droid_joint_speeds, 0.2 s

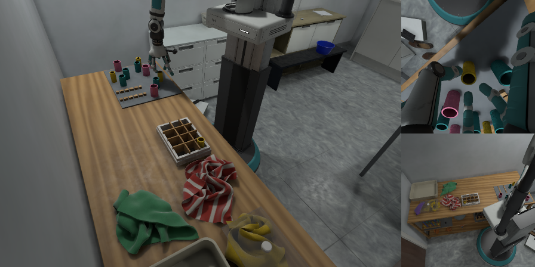R joints 53 53 118 -1 9 -34, 307 -327 91, 0 0 -100, 95 -31 0, 43, tips 0 -30 147, 112 -36 130, 17 24 146, -17 24 146, -113 -37 129. Torso joints 867. Base. Camera 1054 738 769, -54 -50 -68, -71 70 5

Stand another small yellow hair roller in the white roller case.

[0.00, 0.17, -0.11, -0.01, -0.06, 0.01, 0.79, 0.000, 0.030, 0.000, -0.005, 0.004, 0.005, -0.013, -0.021, 0.001, 0.015, -0.026, 0.005, 0.000, 0.000, 0.000, 0.000, 0.000, 0.000, 0.00]
